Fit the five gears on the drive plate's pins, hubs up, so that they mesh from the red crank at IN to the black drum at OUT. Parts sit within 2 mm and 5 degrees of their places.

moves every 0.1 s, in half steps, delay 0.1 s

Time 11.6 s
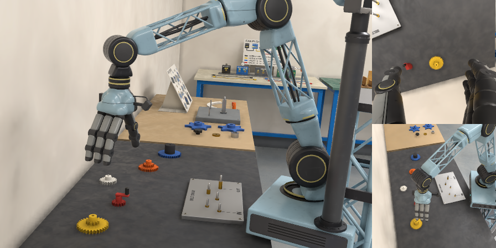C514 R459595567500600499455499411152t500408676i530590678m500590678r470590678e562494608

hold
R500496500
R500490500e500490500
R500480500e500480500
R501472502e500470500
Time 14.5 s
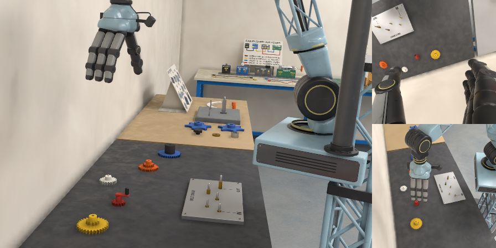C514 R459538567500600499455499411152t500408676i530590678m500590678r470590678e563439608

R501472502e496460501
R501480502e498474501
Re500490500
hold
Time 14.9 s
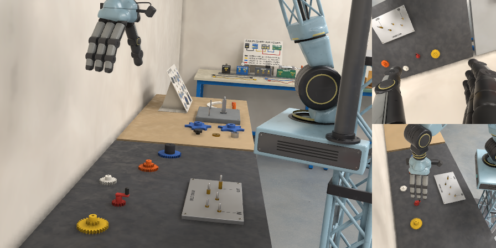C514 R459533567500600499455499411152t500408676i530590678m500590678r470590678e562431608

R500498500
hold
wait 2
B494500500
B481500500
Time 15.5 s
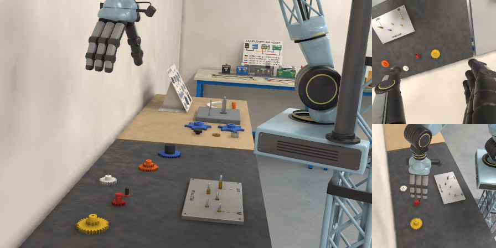C514 R459533567500600499455499411152t500408676i530590678m500590678r470590678e562431608

B466500500
B455500501
B448500501
B447500501
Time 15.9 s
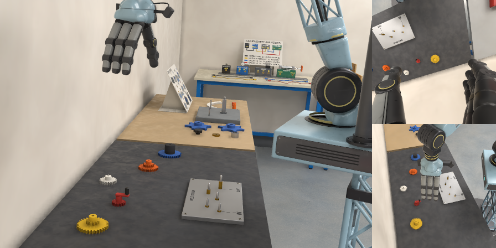C514 R473532559500600499455499411152t500408676i530590678m500590678r470590678e574431602

B452500501
B463500500
B478500500
hold
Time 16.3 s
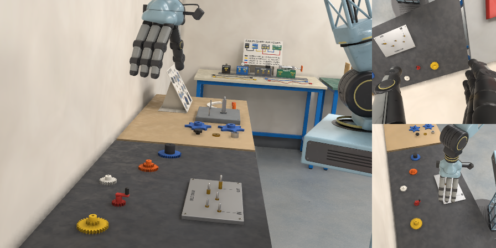C514 R490532551500600499455499411152t500408676i530590678m500590678r470590678e592431592

hold
hold
hold
hold
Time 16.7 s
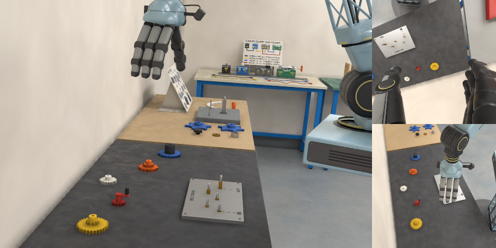C514 R490532551500600499455499411152t500408676i530590678m500590678r470590678e594431592

Ri500505498r500505498
Ri500516492r500516492
Ri500522488r500522488
Ri500523486r500523486
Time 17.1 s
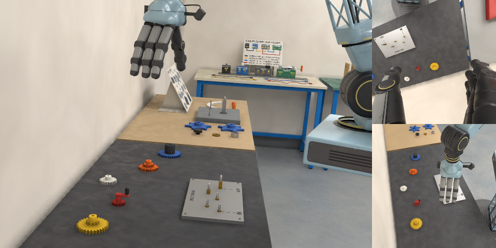C514 R490532551500600499455499411152t500408676i530599674m500590678r470599674e594431592

Ri500516489r500516489
Ri500513490r500513490
Ri500509493r500509493
hold
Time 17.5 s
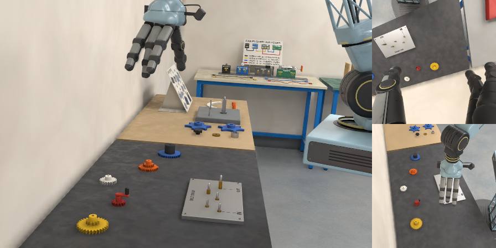C514 R490532551500600499455499411152t500407676i530620660m500590678r470620660e594431592

R501502502t500502500m500499500
R496506508t500505500m500495500
R493514517t500508500m500492500
R485528531t500510500m500490500
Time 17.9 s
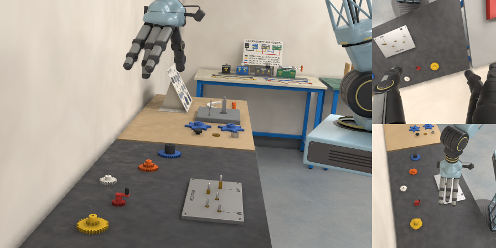C514 R490533552500600499455499411152t500411676i530625657m500587679r470625657e593432592

R478542544t500511500m500490500
R473550556t500509500m500490500
R471554561500502500500t500507499m500490499
R472556563t500506499m500490499
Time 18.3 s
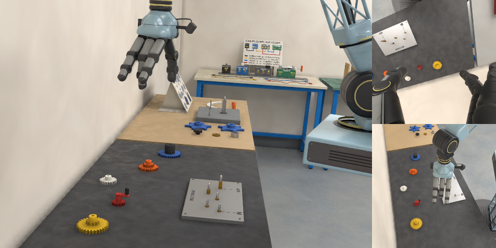C514 R485543562501600499455500411128t500422677i530624657m500574679r470624657e589433595

R470556564499502503500t500506499m500490499
R469558562t500507500m500489500
R469556562t500508500m500489500
R469558562t500508500m500488500
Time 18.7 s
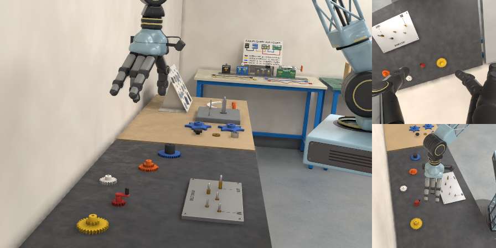C514 R478556576500600498454499411108t500429676i530624657m500561678r470624657e581437600

R470558564501502502500t500509500m500488500
R472556563t500509500m500488497
R471556561t500509500m500488492
R471558561t500509500m500489487
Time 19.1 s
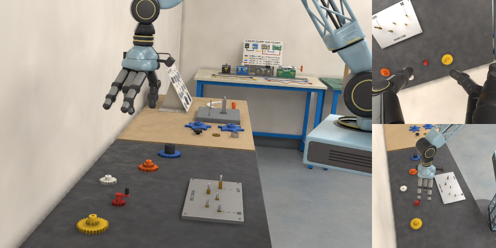C514 R471568589500600498453499412085t500438676i530624657m500547676r470624657e572443605

R471558561498502501500t500509500m500490485
R471558561t500509500m500496493
R472558563501502502500t500510496m500497495
R471560561t500511490
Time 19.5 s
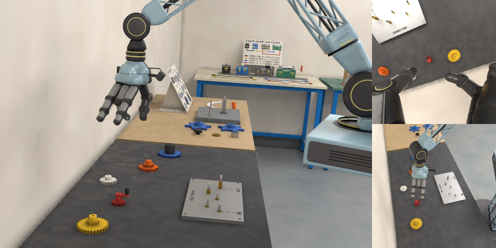C514 R464581603500600498452498412064t500448676i530624657m500535662r470624657e563450612

R469558562t500511486
R471558561t500510486
R471558561499502503500t500509496i500498502m500493497r500498502
R470560559t500497504i500500499m500500499r500500499
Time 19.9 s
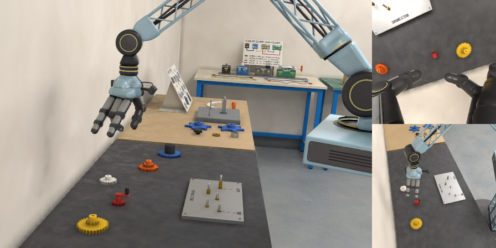C514 R457594616500600498452498413048t500462662i530624657m500534660r470624657e555460619

R471560561t500498500m500501500
R470560559501502502500t500501497i500500499m500501501r500500499
R470560559t500506497i500499500m500491497r500499500
R472560559t500500498i500505496m500501501r500505496
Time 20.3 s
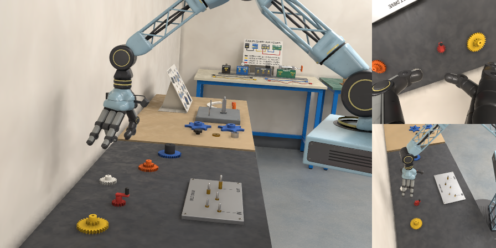C514 R451608630499600497450497413045t500463661i530620661m500532660r470620661e547471627

R472562559t500499498i500505496m500503501r500505496
R472562559501502502500i500508492r500508492
R472562559i500504496r500504496
R472564557t500500499
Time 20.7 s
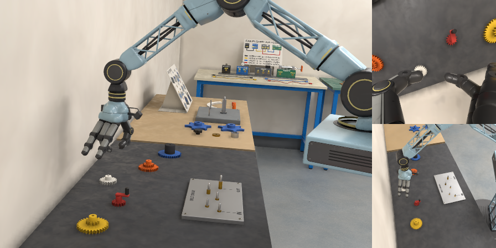C514 R444621643499600497449497414046t500464659i530623658m500533660r470623658e540484634

R473564556499502503500
R473566554
R475566554
R478566546
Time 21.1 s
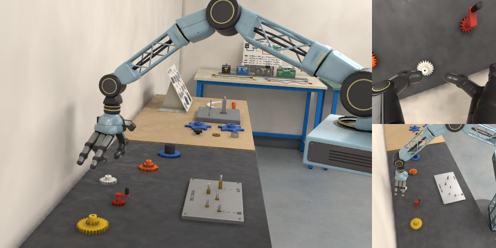C514 R438635655499600496449496414046t500464658i530625657m500534660r470625657e534500641

R481562536
R489548523
R494532513
R499514504
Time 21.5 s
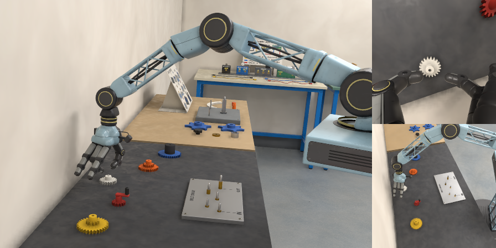C514 R435648662499600496449496414046t500464658i530625657m500534660r470625657e531515644

hold
R500498500
hold
R500500500m500499500
R502508506t500504500m500495500
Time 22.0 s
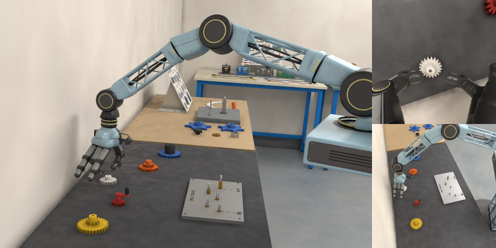C514 R434649662498600496449496414046t500464658i530625657m500534660r470625657e530516645

R505520509t500507500m500492500
R505526507501502502500t500510500m500489500
R501526504t500511500m500488500
R500522500t500511500m500489500
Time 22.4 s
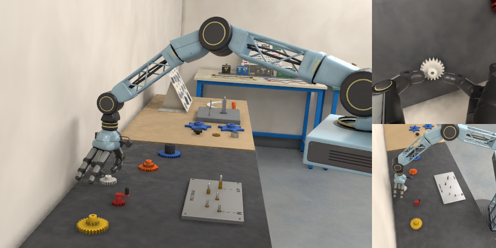C514 R435652664498600497448496415034t500469658i530625657m500527660r470625657e530518645

R500516500t500509500m500495500
R500506500t500501500m500499500
Rt500497498i500498502m500495497r500498502
Rt500499497i500494505m500490495r500494505
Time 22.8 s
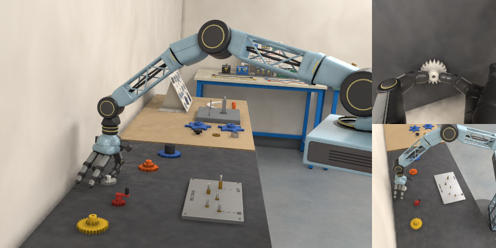C514 R435655664497600497448496415019t500477659i530625657m500520661r470625657e529520645

R500502500t500502496i500493506m500488493r500493506
Rt500504497i500492506m500491495r500492506
Rt500508497i500492506m500490496r500492506
R502498499i500492506r500492506
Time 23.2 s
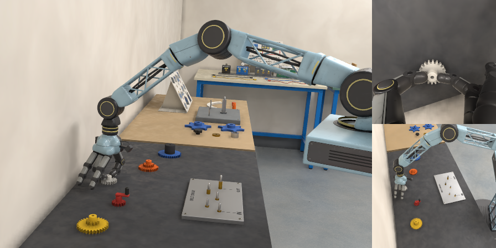C514 R435656664497600497448496415018t500474657i530618662m500516658r470618662e529520645

R505486496i500492505m500490497r500492505
R511472494500502500500i500492505r500492505
R534456482498510501500i500492505m500489495r500492505
R560450466498520501500i500492505r500492505
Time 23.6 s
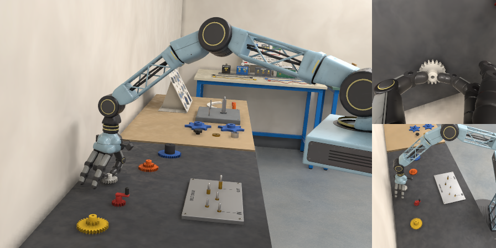C514 R436653663497600497447496415018t500476657i530608669m500517660r470608669e530517645

R578450457500530500500i500492505r500492505
R586458450499538498500i500492504r500492504
R590468449499542498500
R594472447499544498500
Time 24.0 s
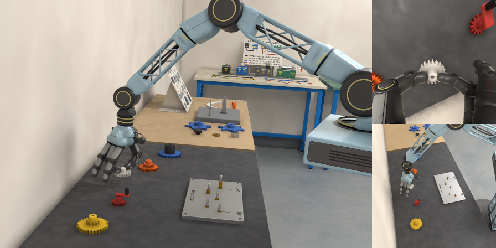C514 R451643654496600498431495428017t500476657i530599674m500517660r470599674e537495641

R595476445497544499500t500506498i500497501r500497501
R594480447499542498500
R594484447499542496500
R593486445499542496500
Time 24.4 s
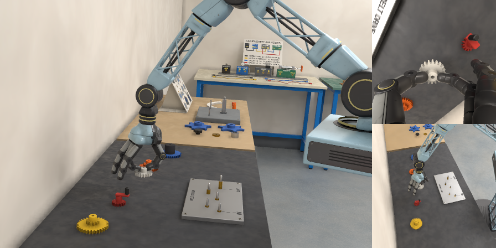C514 R472638643495600499411495455018t500475657i530595676m500516660r470595676e544477630

R596488447499542498500
R596490447499542498500
R593494445499536498500
R593498445499528498500
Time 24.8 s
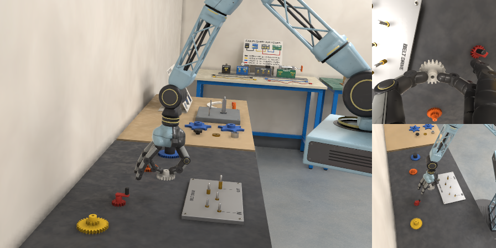C514 R493636631495600500401495486018t500475657i530594676m500516660r470594676e550465619

R596502447499520498500
R594504447499510498500
R590514449
R581522454499500498500
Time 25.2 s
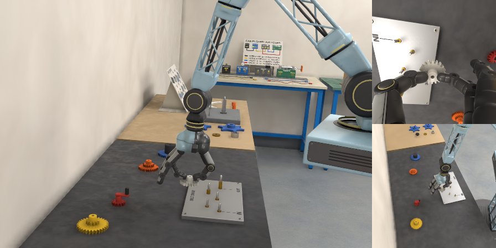C514 R513636620495600500400495502018t500475657i530594676m500516660r470594676e554458610

R558526466
R532526482
R513518493
hold
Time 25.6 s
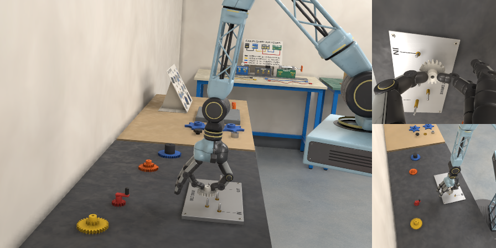C514 R527641612495600501400495502018t500475657i530594676m500516660r470594676e552459608

hold
hold
R500504500
R503508501503500501500
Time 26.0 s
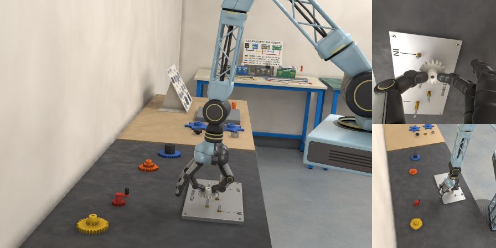C514 R527642612496600500400496502018t500475657i530594676m500516660r470594676e552460608

R503510501
R500510500
R501510502
R501510502
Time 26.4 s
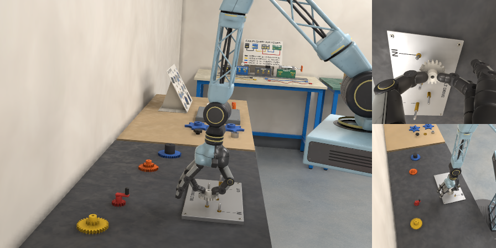C514 R527644612495600501400495502018t500475657i530594676m500516660r470594676e550461607

R500510500
R500512500
R500512500
R500512500
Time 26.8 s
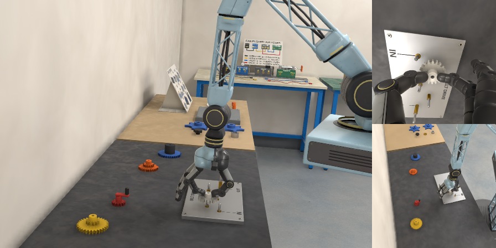C514 R527647612495600501400495502018t500475657i530594676m500516660r470594676e548463607

R500510500
R502510499
R502510499
R500510500
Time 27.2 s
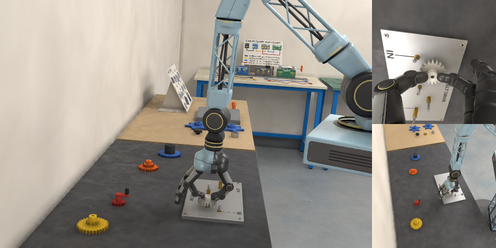C514 R527649612495600501400495502018t500475657i530594676m500516660r470594676e546466608

R500512500
R502512499
hold
hold
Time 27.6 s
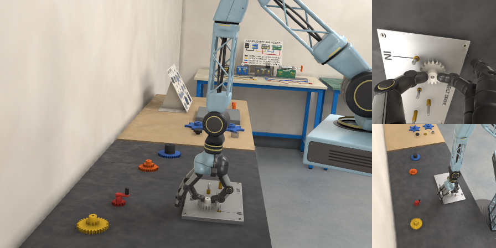C514 R527652612495600501400495502017t500475657i530594676m500516660r470594676e544468608

Rt500505498m500491495
R500500500t500502499m500496498
R500498500t500499500m500499500
Rm500501500
Rt500499500
Rt500499500m500501500
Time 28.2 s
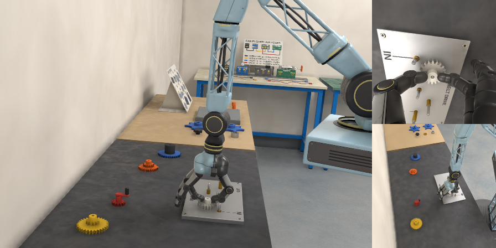C514 R527652612495600501400495502020t500474657i530594676m500518660r470594676e544468608

Rt500497500m500502500
Rt500493500i500509496m500508500r500509496
Rt500490501i500519490m500513500r500519490
Rt500489503i500520489m500514500r500520489
R500496500t500493502i500517489r500517489
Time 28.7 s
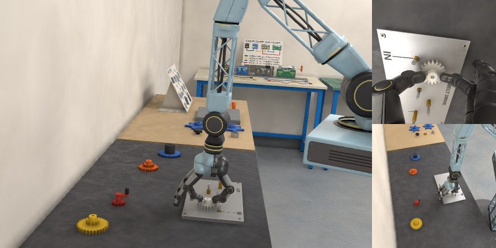C514 R527652612495600501400495502032t500469657i530602673m500525660r470602673e544468608

R496484499t500497500i500513490r500513490
R485470495t500501499i500509492r500509492
R459458481t500501499i500506494r500506494
R432454469500502500500
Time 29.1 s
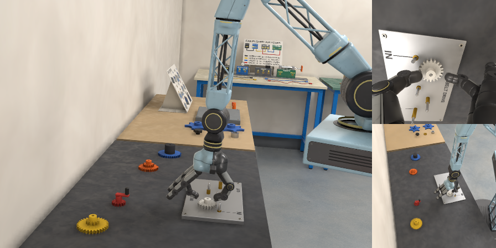C514 R526648612495600501400495502048t500463658i530621660m500534660r470621660e547465607

R411460460i500502498r500502498
R404472456500502500500
R399480455500502500500
R399484455500502500500i500501500r500501500
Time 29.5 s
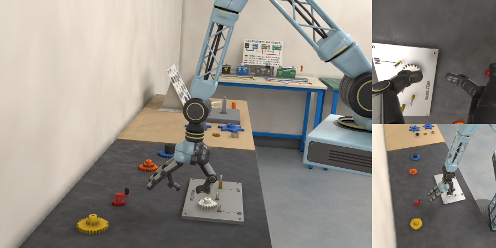C514 R508640604495600501400495504047t500463658i530624657m500534660r470624657e549461596

R398488454500502500500
R399494455500502500500e473532454
R397498456500502500500e472536457
R398500454499504503500e469540462
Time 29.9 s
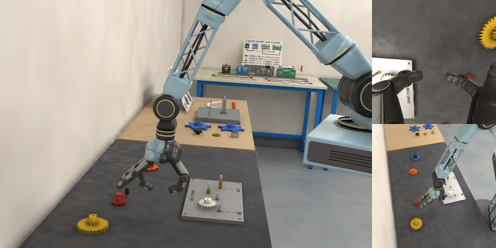C514 R486637593496600501400496505047t500463658i530625656m500534660r470625656e544467586

R399502455
R399506455501502502500
R399512455
R401516455499502503500
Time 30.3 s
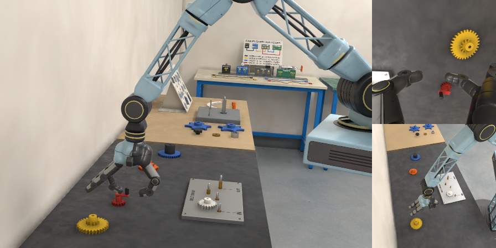C514 R464637583496600501400496507047t500463658i530625657m500534660r470625657e537477578

R405524460499502503500
R414532463
R442534474
R470530487499502503500
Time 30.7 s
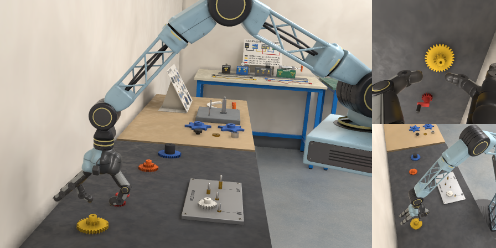C514 R443642573497600501400497509048t500463658i530625657m500534660r470625657e528493573

R490516497
hold
hold
hold
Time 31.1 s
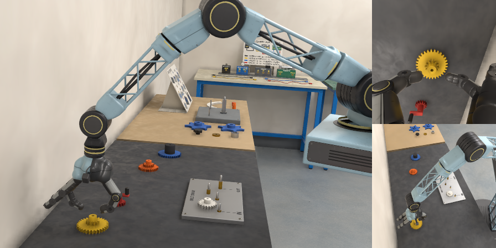C514 R439647572496600500401496509048t500463658i530625657m500534660r470625657e526498572

hold
hold
R499510498t500503500m500496500
R501520496t500506500m500493500
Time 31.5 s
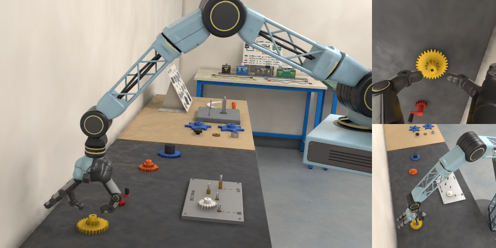C514 R439647572496600500401496509048t500463658i530625657m500534660r470625657e526498572

R501524497t500510500m500490500
R502524499t500510500m500489500
R503520501t500511500m500488500
R500514500t500510500m500495500
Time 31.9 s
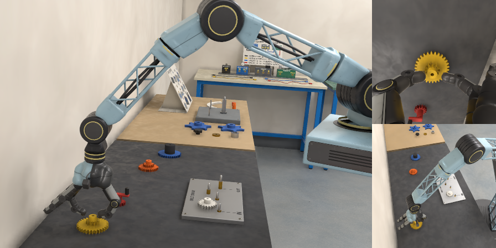C514 R439651571496600500401496509031t500471658i530625657m500525660r470625657e524501572

Rt500501500m500495500
Rt500496499m500497499
Rt500498497i500497503m500492496r500497503
R503502501502500499500t500503496i500493506m500489494r500493506
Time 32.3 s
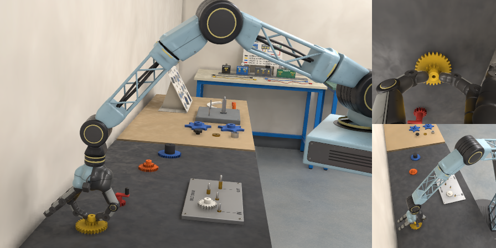C514 R439653571496600500401496509021t500475659i530625657m500520661r470625657e524502572

Rt500505497i500491508r500491508
R500498500t500508497i500492507m500490496r500492507
Ri500492506r500492506
Ri500492506r500492506
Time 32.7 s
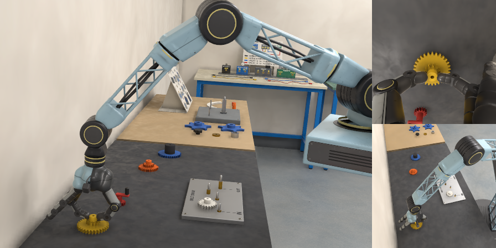C514 R439653571496600501401496509018t500474657i530617664m500516659r470617664e524503571

Ri500494504m500489496r500494504
R502498499
hold
R500498500i500497502m500489495r500497502
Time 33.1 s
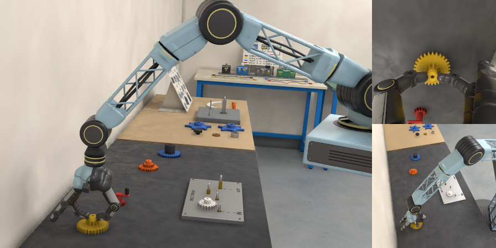C514 R439653571496600501401496509018t500475657i530608670m500517660r470608670e524502571

Ri500495503r500495503
hold
R503492503i500498501r500498501
R508480504i500498501r500498501
